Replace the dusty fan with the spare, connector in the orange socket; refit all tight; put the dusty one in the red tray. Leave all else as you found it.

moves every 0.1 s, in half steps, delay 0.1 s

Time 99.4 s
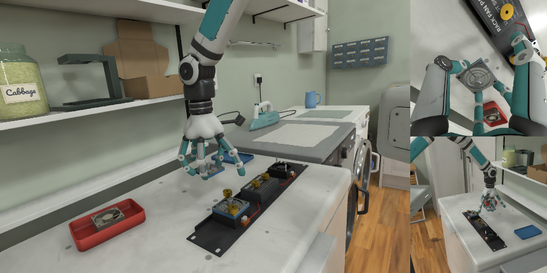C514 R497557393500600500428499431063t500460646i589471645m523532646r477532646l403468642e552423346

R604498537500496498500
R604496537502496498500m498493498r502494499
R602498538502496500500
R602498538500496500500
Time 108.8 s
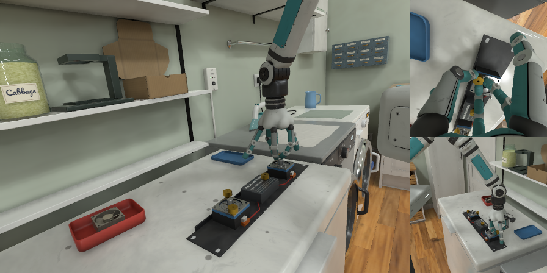C514 R550563423500600500521500402016t500485645i589471645m509513646r490514645l405469643e577422364

hold
hold
R502500498500544500500
R502500498500588500500
R502500498500604500500
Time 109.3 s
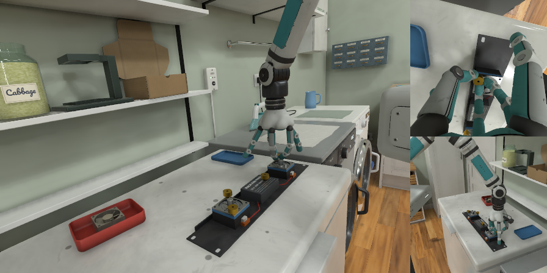C514 R550564423500600500498500400015t500485645i589471645m510512646r491514645l405469643e577422364

R502500498500606500500
R502500500500604500500
R502500500500604500500
R502500500500604500500
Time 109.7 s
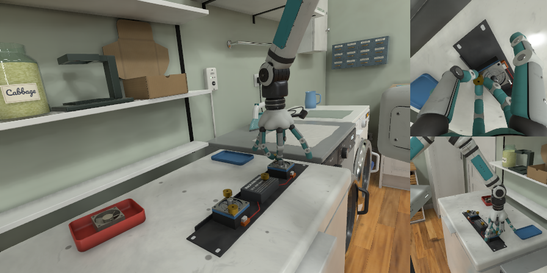C514 R550564423500600500428500431015t500485645i589471645m510512646r491514645l405469643e577422364

R502500500500604502500
R502500500500606502500
R502500500500606500500
R502500500500604500500t500512493m490490492r508491494
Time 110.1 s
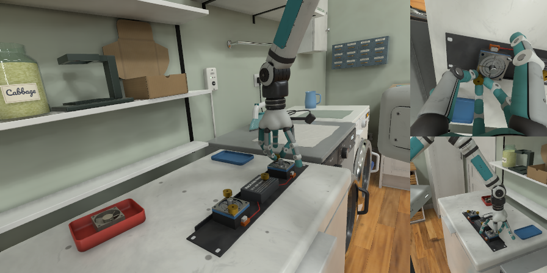C514 R550564423500600500400500504015t500485645i589471645m510512646r491514645l405469643e577422364

R502500500500604500500
R502500500500606500500
R502500500500606500500
R504500500500604500500
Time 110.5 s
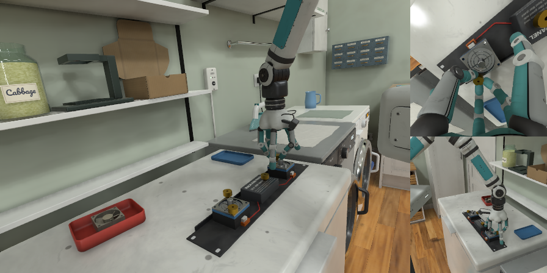C514 R550564423500600500433500574015t500485645i589471645m510512646r491514645l405469643e577422364

R504500500500604500500
R504500500500604500500
R504500500500604502500
R504500500500606502500
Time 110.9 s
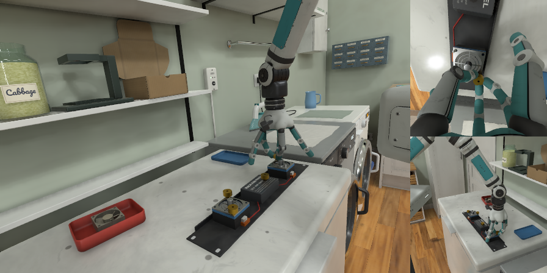C514 R550564423500600500505500600015t500485645i589471645m510512646r491514645l405469643e577422364

R504500500500606500500
R504500500500604500500
R504500500500604500500r506491494
R504500500500606500500
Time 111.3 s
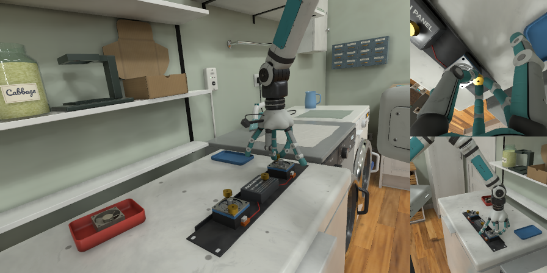C514 R550564423500600500575500566015t500485645i589471645m510512646r491514645l405469643e577422364

R504500498500604500500
R504498498500604500500
R504498498500606500500
R504500498500604500500t500512494m491492494r506492495l496499497
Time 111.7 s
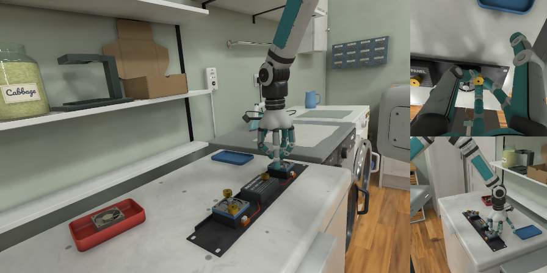C514 R550564423500600500600500492015t500485645i589471645m509512646r491513645l405469643e577422364

R504500498500604500500t500505497m496496497r503496497l498499499
R504500498500602500500t500500499m501500500r500501500l499500500
R502500498500548500500t500499500
R502500498500464500500m500501500r500501500
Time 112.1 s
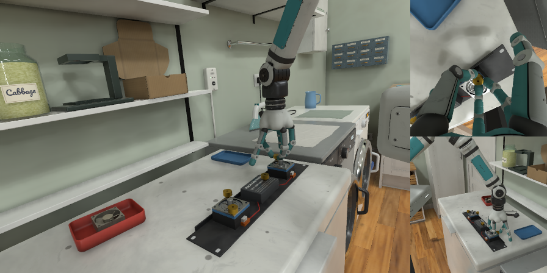C514 R550564423500600500568500427018t500483646i589471645m510513646r490514645l405469643e577422364

R502498500500412500500t500499500m500501500r499501500
R502498500500396500500t500498500i504499498m501503500r498502500l497499498
R502498500500396500500t500498500m502503500r498502500
R502498498500396500500t500498499
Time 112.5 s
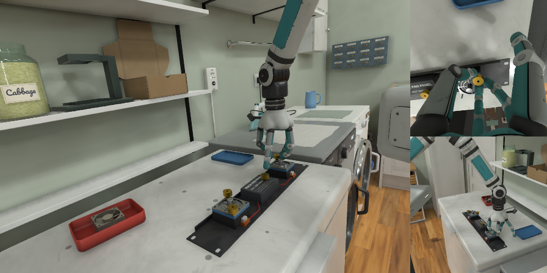C514 R550564423500600500598500482022t500481646i591471645m511515646r489516645l403469642e577422365

R502498498500396502500t500499500i506498496l495498497
R502498500500396502500t500499500i512496493m501501500l491497493
R504498500500398500500t500499501i515494490r499501501l489496491
R504498500500398500500t500499501i513495490l492497494
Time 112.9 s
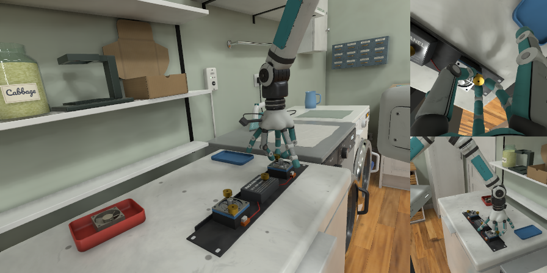C514 R550564423500600500581500558025t500479646i600468639m512517646r488517646l398467638e577422365

R502498498500396500500i509497493m500501501l494498495
R502498498500396500500i506498495l496499496
R502498500500396500500l495499495
R502498500500398500500
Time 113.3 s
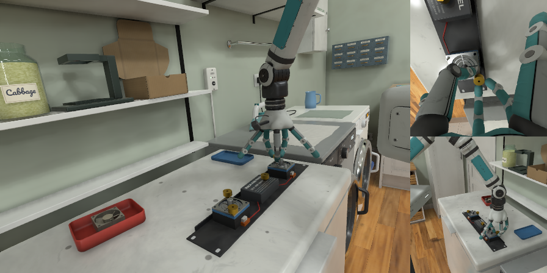C514 R550564423500600500515500599027t500479647i612464630m513518647r487518646l391465633e577422364

R504498498500398500500t500499500l497499497
R502498498500396502500t500498500
R502498500500396502500t500499500
R502498500500398500500
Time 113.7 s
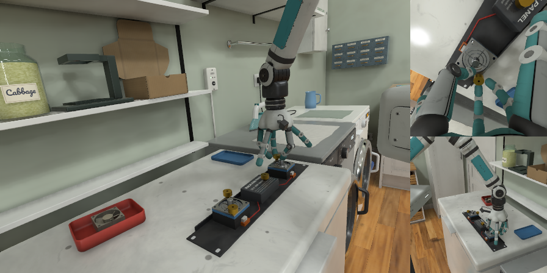C514 R550564423499600500440500580028t500478646i613463629m513518647r487518646l388464629e577422364

R502498498502398500500
R502498498502396500500
R504498498500396500500
R502498500500396500500
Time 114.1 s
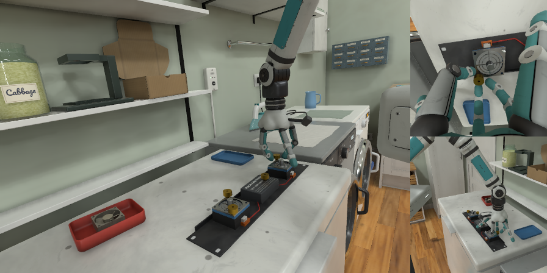C514 R550564423500600500401500513028t500478647i613463629m513518647r487518646l388464629e577422364

R502498500500398500500
R502498498500398500500
R502498498500396500500
R502498498500396500500t500503500m498497500r502498500
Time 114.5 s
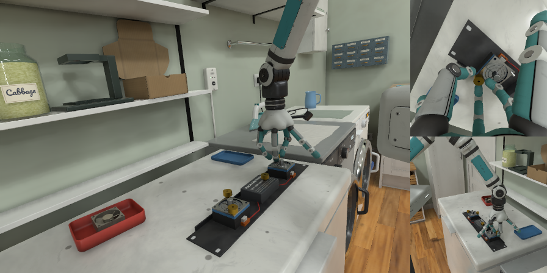C514 R550564423500600500421500439028t500478647i613463629m513518647r487518646l388464629e577422365

R504498498500398500500t500505500m498495500r503496500
R504500498500414500500t500505500m499495500
R504500500502454502500t500505500r503496500
R502498500502486502500t500504498m498496498r502497498l501500501
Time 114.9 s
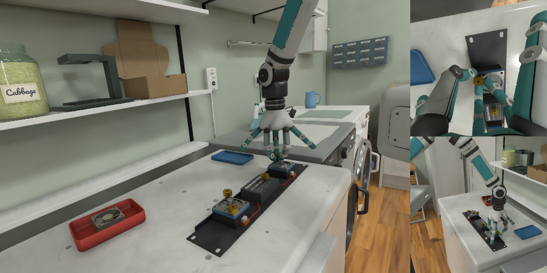C514 R550564423500600500478500403019t500482647i613463629m510514647r489515647l388464629e577422365

Rt500510494i497501503m495491494r505493495l503501503
Rt500513492i493502506m493488493r507491493l506502505
Rt500509495i493503506m495491495r505494496l506502505
R502496500500504500500t500509495i493502506l506502505
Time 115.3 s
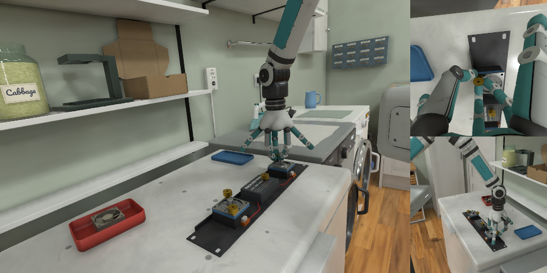C514 R550564423500600500480500402016t500484646i608465633m509514646r491513646l392465633e577422364

R502496500500536500500i494502505l506502505
R502498500500578500500i494502505l506502504
R502498500500598500500t500510494m494490494r504492495l506502504
R502498500500602500500t500512493m492490493r504490494l506502504
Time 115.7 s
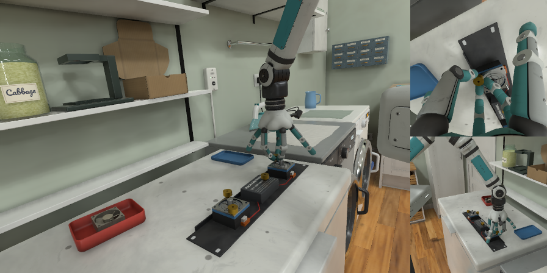C514 R550564423500600500444500417017t500484646i601467639m510513646r492515646l399467638e577422365

R502498500500604500500t500513492m491489492r505488493l507502504
R502496500500604500500l507502504
R504496500500604500500r504489494l507502504
R504496500500604500500l506502503
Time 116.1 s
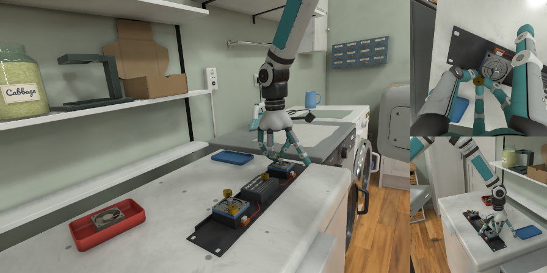C514 R550564423500600500402500482016t500484645i600468640m510512646r492514645l406469643e577422365

R502496500500604500500
R504496500500604500500
R504496500500602500500
R504496500500602500500
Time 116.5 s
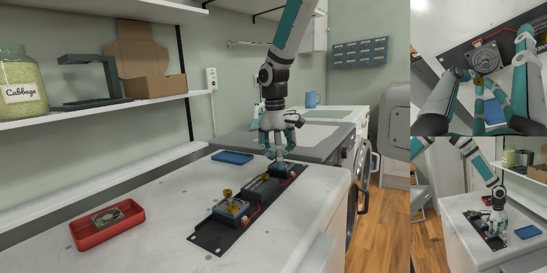C514 R550564423500600500419500558016t500484645i600468640m510512646r492514645l411471645e577422365

R504496500500604500500m490490492r503488494
R504496500502604500500
R504496500500604500500
R504496500500604500500
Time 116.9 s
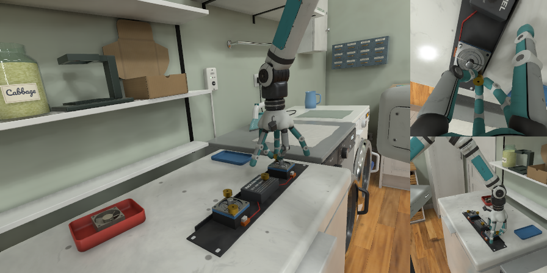C514 R550564423500600500484500599016t500484646i600468640m509513646r492514645l411471645e577422365

R504496500500604500500
R504496498500602500500
R504496498500602500500
R504496498500604500500
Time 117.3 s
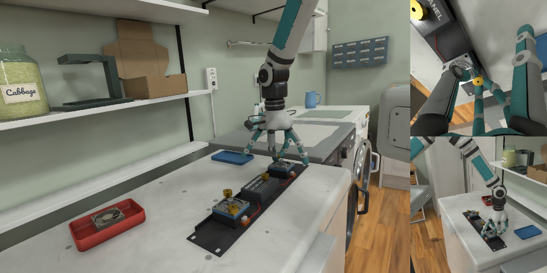C514 R550564423500600500559500580016t500484646i600468640m509512646r491513645l411471645e577422365

R504496498500604500500
R504496498500604500500
R504496498500604500500
R502496498500604500500
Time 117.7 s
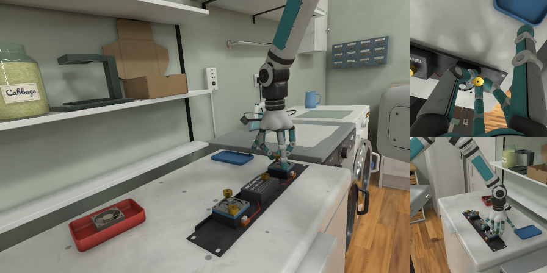C514 R550564423500600500599500513016t500484646i600468640m508512646r491513646l411471645e577422365

R502496498500602500500t501513492m492491493
R502496498500602500500t500506496m496495497r502495497
R502496498502604500500t500499500m500499500r500499500
R502496498502556500500m500501500r499500500
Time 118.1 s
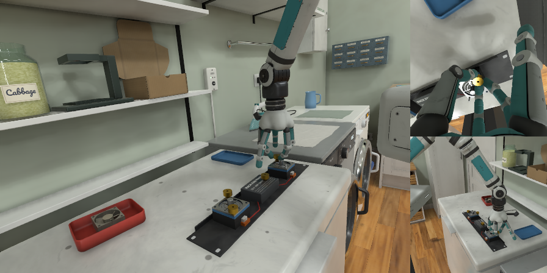C514 R550564423500600500579500439017t500483646i600468640m509513646r491514646l411471645e577422365

R500498498500472500500m500501500r499500500
R500498498500416500500t500500499m500501499r499500499
R502498498500398500500t500499499m501501499r499501499
R502498500500396500500t500497500r499502500
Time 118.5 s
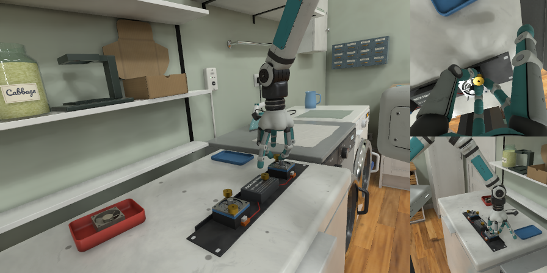C514 R550564423500600500592500461020t500482645i600468640m510515646r490514646l411471645e577422365

R502498500500396500500t500498500m501500499
R504498500500396500500
R504498498500396502500
R502498498500396502500i502499499m501501500l497499499
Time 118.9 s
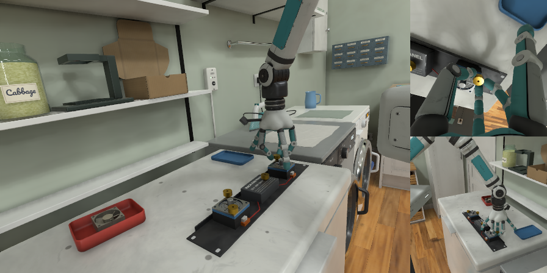C514 R550564423500600500588500548023t500480645i600468640m511515645r489516646l411471645e577422364

R502498500500396500500t500499501i507498495m502502501r499501500l488496493
R502498500500398500500i509497493l487496492
R502498498500398500500t500499501r498501501l487496492
R504498498500396500500i504499497m501501501l489497492
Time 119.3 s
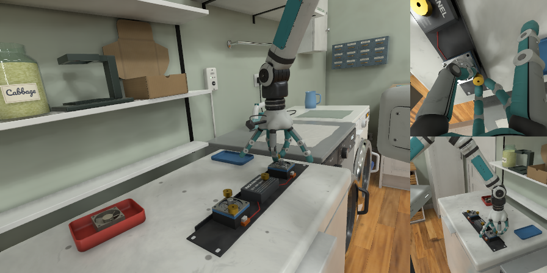C514 R550564423500600500537500593026t500479646i606466636m512517646r488517646l400468639e577422365

R504498500500396500500i504499496l491497493
R502498500500398500500t500499500i504499496l493497494
R502500498500398500500l495498496
R502498498500396500500i503499497
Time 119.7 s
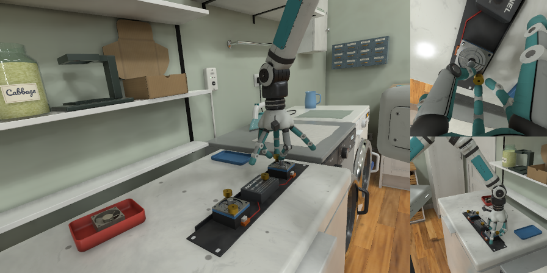C514 R550564423500600500459500591027t500479646i610464631m513518647r487517647l389464631e577422365

R502498498500396500500
R502498500500396500500
R502498500500396500500
R502498498500398502500
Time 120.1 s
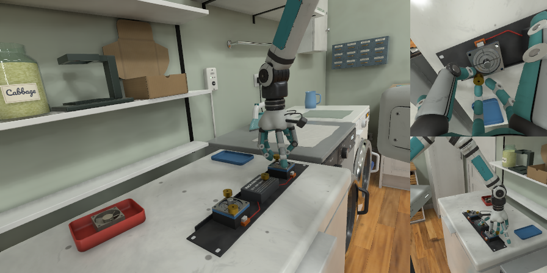C514 R550564423500600500406500534027t500478646i612464629m513518647r487517647l387463629e577422365

R502498498500398502500
R504498500502396500500
R504498500502396500500
R502498498500398500500
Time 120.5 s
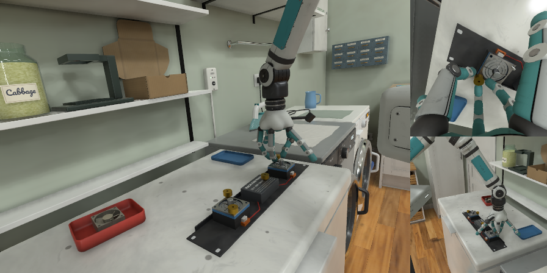C514 R550564423500600500410500457027t500478646i612464629m513518647r487517647l388463629e577422365

R502498498500398500500t500502500m498498500r502498500
R502498498500396500500t500504500m498496500r503496500
R504500498500410500500m500496501r503496500
R504500498500450500500t500504501m503500501r503496500
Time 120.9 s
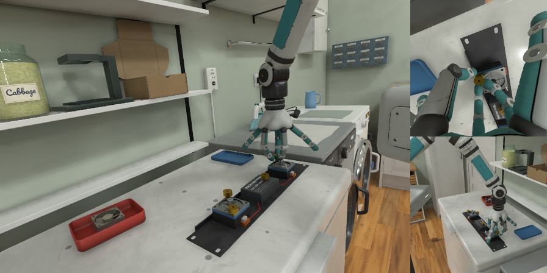C514 R550564423500600500466500406021t500481646i612464629m509516646r489515647l388463629e577422365

Rt500501500m500498499r501499499
Rt500505497i498500502m497495497r504496497l501501501
Rt500508495i495501504m495493496r506493495l505502504
R502498500500512500500t500506496i494502505m496495497r504495496l506502505
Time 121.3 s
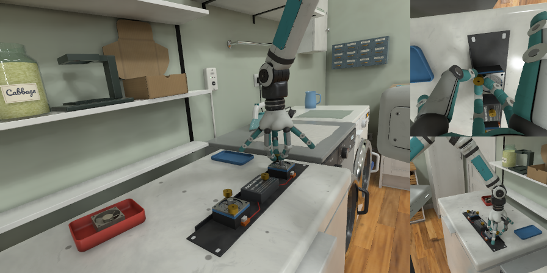C514 R550564423500600500479500402017t500483646i612464630m510513646r490513646l388464630e577422365

R502496500500552500500t500506496i494502505m496495497r505494496l506502505
R502496500502588500500t500508495i494502505m495493495r506492495l506502505
R502496500502602500500t500509495i494502505m494493495l506502505
R502496500500604502500t500511494i494502504m492492494r507490494l506502504
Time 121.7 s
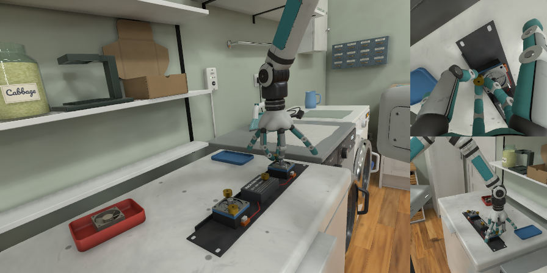C514 R550564423500600500438500422016t500484645i604466636m510512645r491513646l396466636e577422365

R504496500500604502500t500512493i494502504m491491493r507489493l506502504
R504496500500604500500i493502504l507502504
R502496498500602500500i493502504l507502504
R502496498500602500500i493502504m491491493l506502503
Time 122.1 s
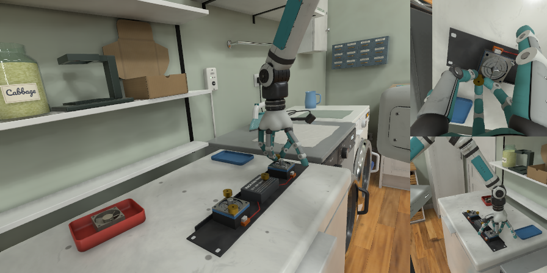C514 R550564423500600500400500490015t500484645i597468641m510512645r491513646l403469641e577422365

R502496500500604500500i493502503l505502503
R502496500500604500500
R504496498500604500500m491491493l503501502
R504496498500604500500
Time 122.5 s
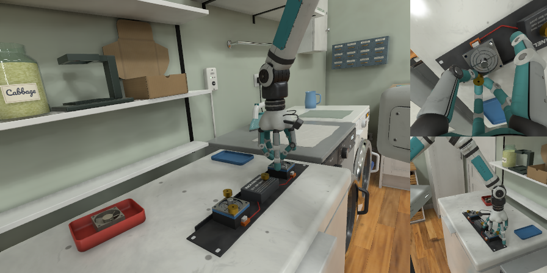C514 R550564423500600500423500564015t500484645i589471645m510512645r491513646l409471645e577422365

R502496500500604500500
R502496500500602502500
R502496498500602502500
R502496498500604500500
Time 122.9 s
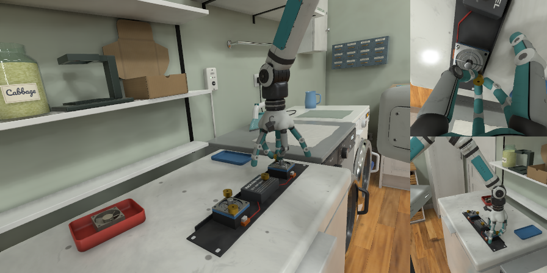C514 R550564423500600500492500600015t500484645i589471645m510512645r491513646l410471645e577422365

R502496500500604500500
R502496498500604500500
R502496498500604500500
R502496500500602502500
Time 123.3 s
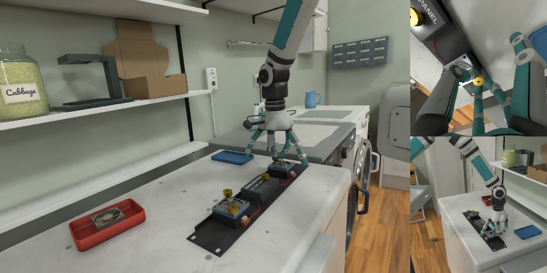C514 R550564423500600500566500575015t500484645i589471645m510512645r490513646l410471646e577422365

R502496500500602502500m490491493l499500499
R502496498500604500500
R502496498500604500500
R502496498500604500500l501500500
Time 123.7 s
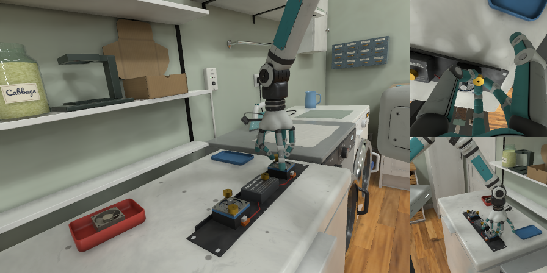C514 R550564423500600500600500506015t500484645i589471645m509513645r490512646l410471645e577422365

R502496500500604500500t500509495m493493495r506492495
R502496500500602500500t500503498m497498498r502497498l501500500
R502496500500594500500t500499500m500501500r500501500l499500500
R502496500500524500500
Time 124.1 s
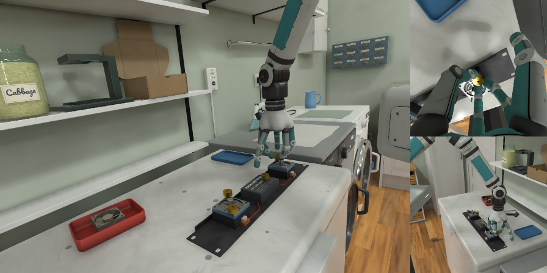C514 R550564423500600500575500433017t500484645i589471645m510513646r490513646l411471645e577422365

R502498498500442500500t500499500m500501500r499500500
R502498498500404500500t500499500r499500500
R504498498500396502500t500497500i503499499m502502499r499502499l497499499
R504498498500396502500r499502499
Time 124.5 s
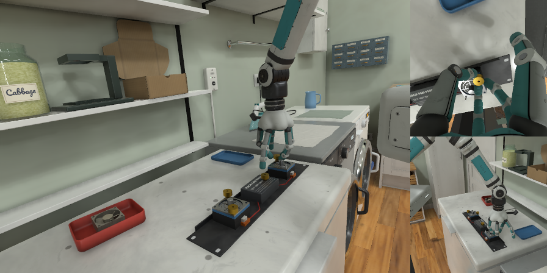C514 R550564423500600500595500469021t500482645i589471645m510515646r488515647l410471645e577422365

R502498498502396500500
R502498500502396500500i509497495m501501501l493497495
R502498500500398500500t500499501i514496491m501501501r499501501l487495491
R502500500500398500500i515495490m501501501l486495490
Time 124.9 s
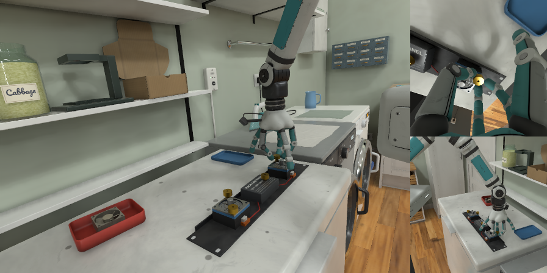C514 R550564423500600500589500546025t500480645i595469642m512517646r488516646l404469642e577422364

R502500498500396500500t500499501i513496491r500501501l488496491
R504498498500396500500r500501500l492498493
R504496498500398500500i505499496
R502498500500398500500l497499497
